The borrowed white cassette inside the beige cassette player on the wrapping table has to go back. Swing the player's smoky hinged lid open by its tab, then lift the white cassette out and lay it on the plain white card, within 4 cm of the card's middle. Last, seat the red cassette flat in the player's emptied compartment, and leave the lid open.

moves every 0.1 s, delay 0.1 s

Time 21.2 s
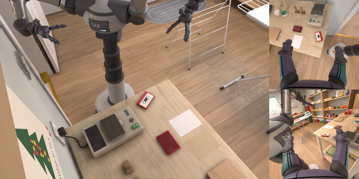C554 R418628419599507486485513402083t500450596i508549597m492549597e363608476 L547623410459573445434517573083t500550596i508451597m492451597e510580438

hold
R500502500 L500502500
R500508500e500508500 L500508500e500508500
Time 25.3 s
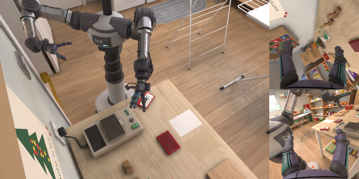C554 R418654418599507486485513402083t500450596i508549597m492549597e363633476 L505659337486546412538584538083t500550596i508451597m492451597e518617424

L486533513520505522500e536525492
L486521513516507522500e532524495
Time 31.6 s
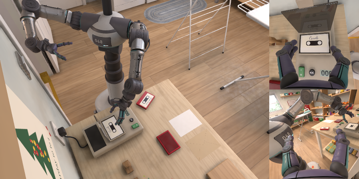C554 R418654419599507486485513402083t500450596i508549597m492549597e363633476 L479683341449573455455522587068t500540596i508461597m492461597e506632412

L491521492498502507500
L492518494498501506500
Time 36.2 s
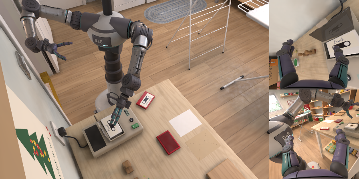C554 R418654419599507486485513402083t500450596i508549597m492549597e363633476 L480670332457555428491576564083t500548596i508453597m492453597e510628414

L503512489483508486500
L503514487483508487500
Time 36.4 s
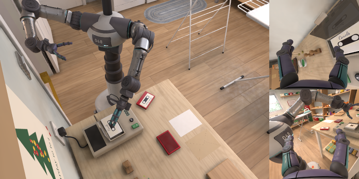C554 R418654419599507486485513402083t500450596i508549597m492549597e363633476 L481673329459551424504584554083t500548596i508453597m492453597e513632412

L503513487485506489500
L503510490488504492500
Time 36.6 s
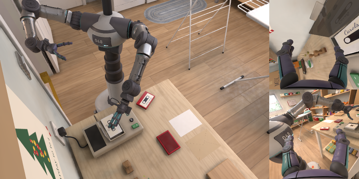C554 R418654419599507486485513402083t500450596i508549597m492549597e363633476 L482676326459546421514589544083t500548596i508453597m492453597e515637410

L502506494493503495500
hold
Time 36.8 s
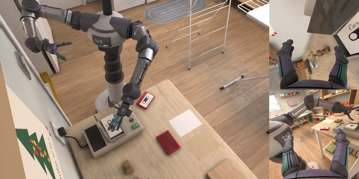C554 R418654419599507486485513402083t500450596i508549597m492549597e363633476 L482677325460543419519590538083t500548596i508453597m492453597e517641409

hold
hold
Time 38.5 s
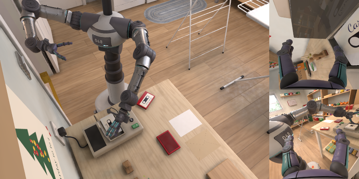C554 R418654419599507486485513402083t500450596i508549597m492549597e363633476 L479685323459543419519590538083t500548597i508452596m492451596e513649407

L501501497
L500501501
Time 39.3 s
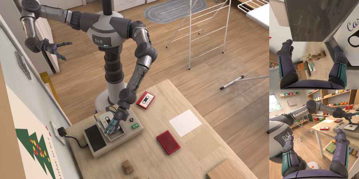C554 R418654419599507486485513402083t500450596i508549597m492549597e363633476 L477686326459543419519590538083t500548596i508452596m492451596e516646408

L496499507
L497499505t500502499
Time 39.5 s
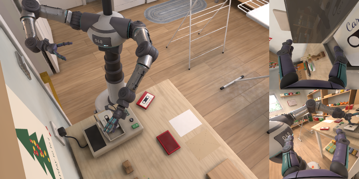C554 R418654419599507486485513402083t500450596i508549597m492549597e363633476 L476686328459542419519591538083t500548596i508452596m492451596e517646408

L498498502
L500495500
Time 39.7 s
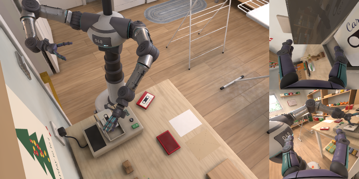C554 R418654419599507486485513402083t500450596i508549597m492549597e363633476 L475686329459542419519591538083t500549596i508452596m492451596e517645408

L501491500t500500501
L501489501501500499500t500499500
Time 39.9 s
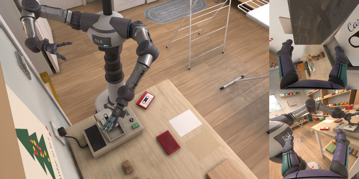C554 R418654419599507486485513402083t500450596i508549597m492549597e363633476 L475685329459542419519591538083t500550595i508452596m492451596e517644408

L501490508507502492500
L504490516514503486500t500499500
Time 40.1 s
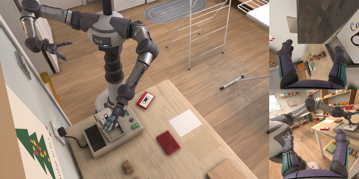C554 R418654419599507486485513402083t500450596i508549597m492549597e363633476 L475683329460545420521589540083t500549596i508452596m492451596e514638410

L505490523516503482500t500499500i500501500m500501500
L502495530516504478500
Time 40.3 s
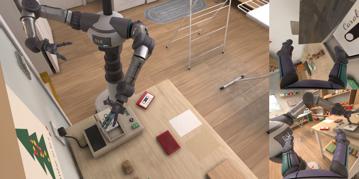C554 R418654419599507486485513402083t500450596i508549597m492549597e363633476 L476680333463558427532581549083t500549596i508452597m492451596e505629413

L499500534516505475500t500497501i500502501m500502501
L496503535516506474500t500492502i500506502m500506502
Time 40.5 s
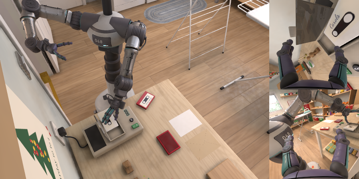C554 R418654419599507486485513402083t500450596i508549597m492549597e363633476 L476680341472572437547568556083t500548596i508453597m492452597e495623418

L492505529515508474500t500499500i500501500m500501500
L488505520514511475500
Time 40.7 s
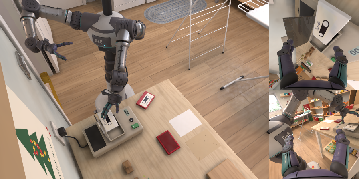C554 R418654419599507486485513402083t500450596i508549597m492549597e363633476 L475681348484583447561550561077t500544597i508455598m492455598e486623422

L484507511514512477500
L483509505515512479500e487527489
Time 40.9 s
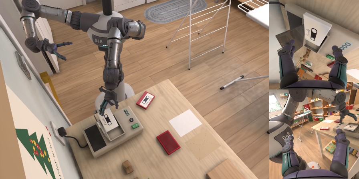C554 R418654419599507486485513402083t500450596i508549597m492549597e363633476 L472682352496590457574532559080t500546597i508455597m492454597e480627422

L487513501513509483500t500499500i500501500m500501500e496531483
L493518496510506490500t500494501i500505501m500505501
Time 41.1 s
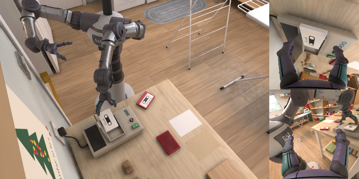C554 R418654419599507486485513402083t500450596i508549597m492549597e363633476 L468685352506594468583513555081t500546596i508454597m492454597e479633418

L497520495507503495500t500499500i500501500m500501500
L500517496504501498500t500496501i500503501m500503501
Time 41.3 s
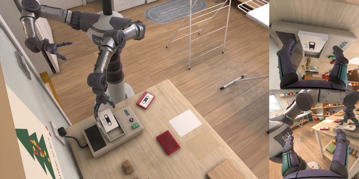C554 R418654419599507486485513402083t500450596i508549597m492549597e363633476 L467689352511596474585505553076t500543597i508457597m492456597e479641415

L500511498502500500500t500490501i500508501m500508501
Lt500499499i500502499m500502499
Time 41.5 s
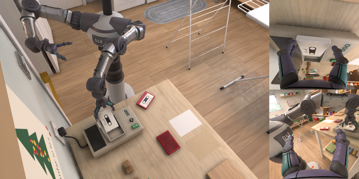C554 R418654419599507486485513402083t500450596i508549597m492549597e363633476 L467693351512596476585502552074t500543597i508457597m492457597e480644413

Lt500499499i500502499m500503499
L501500500t500501499i500502499m500502499
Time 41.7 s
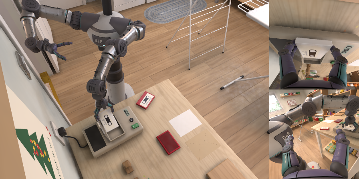C554 R418654419599507486485513402083t500450596i508549597m492549597e363633476 L467693351512597477585502552067t500539597i508461597m492460597e480644413

Li500504500m500504500
Lt500497500i500504500m500505500
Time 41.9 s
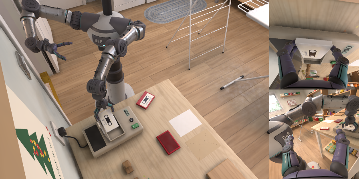C554 R418654419599507486485513402083t500450596i508549597m492549597e363633476 L467693351512597477585503552067t500539596i508462597m492460597e480644413

Lt500497500i500505500m500506500
Lt500497500m500505500
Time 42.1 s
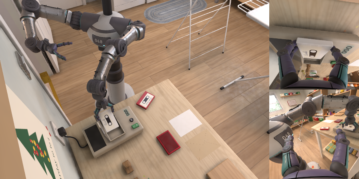C554 R418654419599507486485513402083t500450596i508549597m492549597e363633476 L467693351511597477585503552063t500538596i508464597m492463597e480644413

Lt500502500i500499500m500506500
Lt500493500i500505500
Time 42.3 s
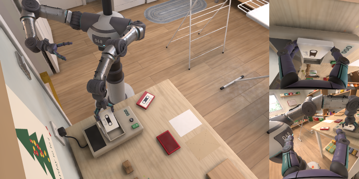C554 R418654419599507486485513402083t500450596i508549597m492549597e363633476 L467693351511597477585503552062t500538596i508465597m492465596e480644413

Lt500483500i500512500m500512500
Lt500475498i500518499m500516500
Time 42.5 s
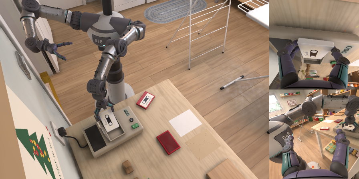C554 R418654419599507486485513402083t500450596i508549597m492549597e363633476 L467693351512597477585503553061t500538596i508466597m492466596e480644413

L500495501m500517499
L499488503499500500500t500475496i500519498m500519498
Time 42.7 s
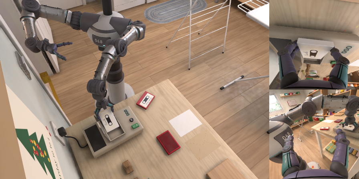C554 R418654419599507486485513402083t500450596i508549597m492549597e363633476 L467693351512597477585503553059t500536596i508466597m492466597e480644413

L499483505498500499500
L500481505498500498500t500476497
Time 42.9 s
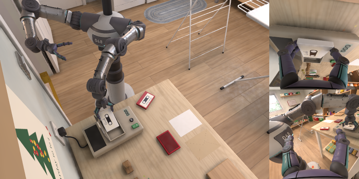C554 R418654419599507486485513402083t500450596i508549597m492549597e363633476 L467690352512596476585503553058t500536596i508466597m492466597e479640415

L501485503m500520498
L501493501499500500500
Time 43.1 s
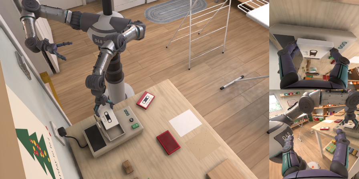C554 R418654419599507486485513402083t500450596i508549597m492549597e363633476 L467686352513596474585502552058t500536596i508466597m492466597e479638416

hold
hold
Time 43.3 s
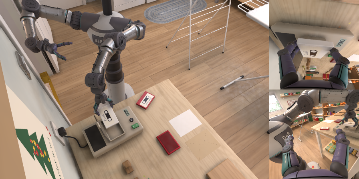C554 R418654419599507486485513402083t500450596i508549597m492549597e363633476 L467685353513596474585503552058t500536596i508466597m492466597e479637416

L518494501499500499500
L537490502498500498500
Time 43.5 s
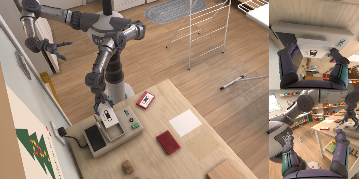C554 R418654419599507486485513402083t500450596i508549597m492549597e363633476 L468685353513596474585503552058t500536596i508466597m492466597e479635417

L547491503497500498500
L551494502496500498500
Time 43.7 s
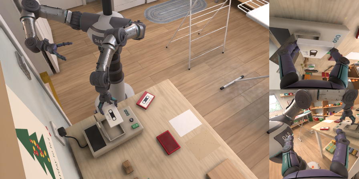C554 R418654419599507486485513402083t500450596i508549597m492549597e363633476 L477683353515595472585503552058t500536596i508466597m492466597e483628419

L554496502496500498500
L557499503497500498500
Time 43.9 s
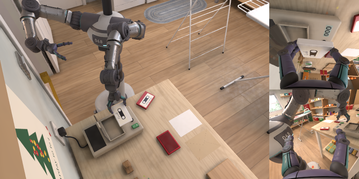C554 R418654419599507486485513402083t500450596i508549597m492549597e363633476 L489682354516594469585503552058t500536596i508466597m492466597e488623420

L558502503497500497500
L557504502496500497500
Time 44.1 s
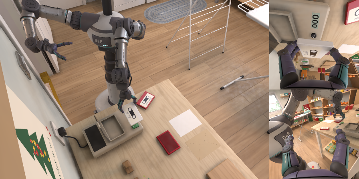C554 R418654419599507486485513402083t500450596i508549597m492549597e363633476 L501682354517593467585503552058t500536596i508466597m492466597e494621420

L556508502496500498500
L556512503497500498500
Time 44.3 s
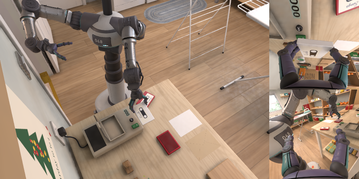C554 R418654419599507486485513402083t500450596i508549597m492549597e363633476 L514683355519591464585503552058t500536596i508466597m492466597e501620420

L556514503497500498500
L555515502497500498500
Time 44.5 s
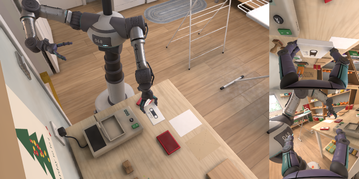C554 R418654419599507486485513402083t500450596i508549597m492549597e363633476 L526686356521590462585503552058t500536596i508466597m492466597e508620419

L555515502497500498500
L554516502497500498500
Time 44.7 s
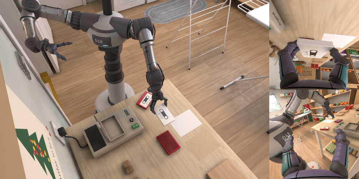C554 R418654419599507486485513402083t500450596i508549597m492549597e363633476 L538689356522589460585503552058t500536596i508466597m492466597e517623419

L548518502
L540520502498500499500
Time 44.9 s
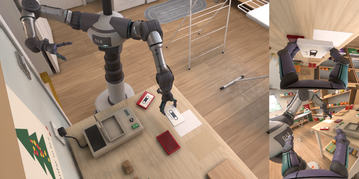C554 R418654419599507486485513402083t500450596i508549597m492549597e363633476 L550693357523588458586502552058t500536596i508466597m492466597e524626418

L530523501
L521524501
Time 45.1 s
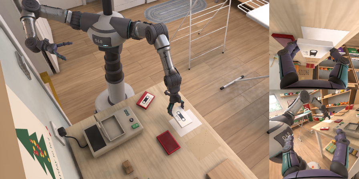C554 R418654419599507486485513402083t500450596i508549597m492549597e363633476 L558698357523587457585503552058t500536596i508466597m492466597e530631418

L513521501
L507517500
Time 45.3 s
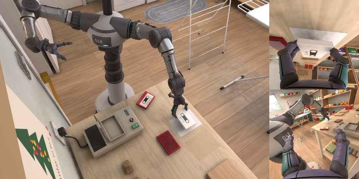C554 R418654419599507486485513402083t500450596i508549597m492549597e363633476 L562703358523587457585503552058t500536596i508466597m492466597e532635417

L503512500
L500508500t500482499i500515499m500515499
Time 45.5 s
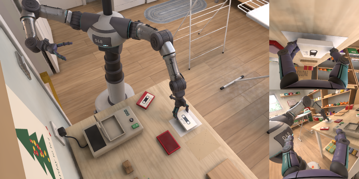C554 R418654419599507486485513402083t500450596i508549597m492549597e363633476 L563707358524587457585503552058t500536596i508466597m492466597e533637417

L499504500t500494500i500505500m500505500
Lt500501500i500499500m500499500
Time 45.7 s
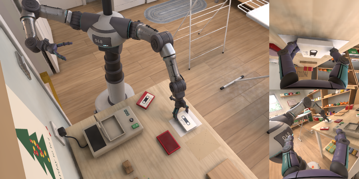C554 R418654419599507486485513402083t500450596i508549597m492549597e363633476 L563708358524587457585503552059t500536596i508466597m492466597e533638416

hold
Li500499500m500499500
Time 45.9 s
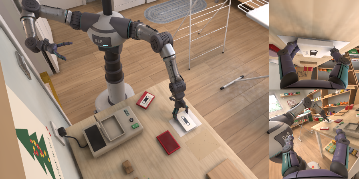C554 R418654419599507486485513402083t500450596i508549597m492549597e363633476 L563708358524587457585503552061t500538596i508466597m492465597e533638416

Lt500500501i500499500m500499500
Lt500502500i500497500m500497500
Lt500506500i500493500m500494500
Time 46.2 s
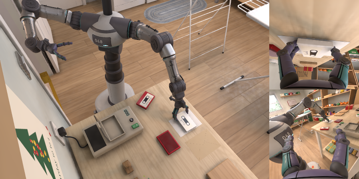C554 R418654419599507486485513402083t500450596i508549597m492549597e363633476 L563708358523587457585503552063t500539596i508464597m492464597e533638416

Lt500507499i500489500m500492500
Lt500505500i500492500m500494500
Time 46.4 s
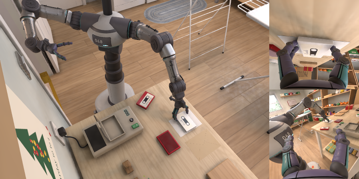C554 R418654419599507486485513402083t500450596i508549597m492549597e363633476 L563708358524587457585503552070t500542596i508460597m492460597e533638416

Li500497500
hold
